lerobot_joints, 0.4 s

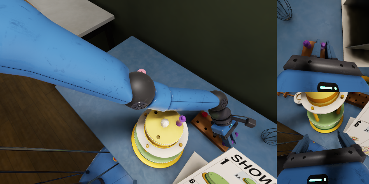R joints 2 -51 137 41 -63 113, 228 -90 178, 42 57 -71, 81 -59 0, 94. L joints -21 35 36 48 -53 100, 605 -122 74, 15 -69 -71, -97 -23 1, 19. Torso joints 792. Base. Camera 224 -34 669, 23 46 -86, 88 -48 -2
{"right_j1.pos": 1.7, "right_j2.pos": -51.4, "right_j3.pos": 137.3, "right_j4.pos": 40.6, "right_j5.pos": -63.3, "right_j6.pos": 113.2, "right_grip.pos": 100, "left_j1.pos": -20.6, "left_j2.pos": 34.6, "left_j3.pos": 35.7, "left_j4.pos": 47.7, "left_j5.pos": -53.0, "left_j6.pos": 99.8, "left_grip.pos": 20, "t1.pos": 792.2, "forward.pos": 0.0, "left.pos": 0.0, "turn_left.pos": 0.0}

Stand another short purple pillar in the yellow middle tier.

{"right_j1.pos": 1.7, "right_j2.pos": -51.4, "right_j3.pos": 137.3, "right_j4.pos": 40.6, "right_j5.pos": -63.3, "right_j6.pos": 113.2, "right_grip.pos": 100, "left_j1.pos": -20.5, "left_j2.pos": 26.1, "left_j3.pos": 63.8, "left_j4.pos": 39.9, "left_j5.pos": -67.4, "left_j6.pos": 115.0, "left_grip.pos": 0, "t1.pos": 792.2, "forward.pos": -0.1, "left.pos": 0.1, "turn_left.pos": 0.0}
